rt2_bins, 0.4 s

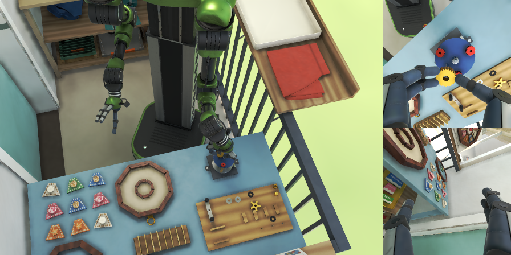R 391 -169 153, 99 7 -15, 16 -26 95, 126, tips 0 -75 146, 12 74 147, -12 74 147. L 382 371 151, -2 -1 -100, 20 98 -1, 25, tips 0 21 129, 12 -20 131, -12 -21 131. Base. Camera 1038 372 1674, -44 -10 -89, -27 96 3

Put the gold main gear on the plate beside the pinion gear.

0 128 128 128 128 128 128 0 128 128 128 128 128 128 128 128 128 129 128 120 127 128 128 234 128 128 128 128 128 128 128 128 128 128 128 128
